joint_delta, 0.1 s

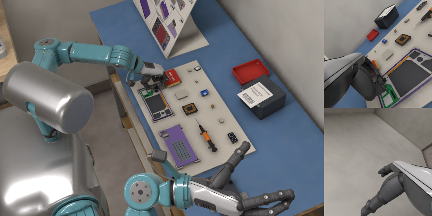R joints 4 103 62 124 47 -84 154, 439 -427 600, 98 15 15, 15 -99 -4, 96, tips 15 -12 123, 21 106 124, 4 106 125. L joints 32 69 -28 125 47 -70 45, 476 335 33, 0 0 -100, -100 0 0, 1, tips 18 -34 106, 18 -57 108, 6 -44 69. Torso joints 261. Base. Camera 171 -765 1305, 17 61 -78, 92 -38 -9

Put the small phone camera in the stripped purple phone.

R500501500500500500500500 L496501498486514515482499t500498499i500503499m500500500
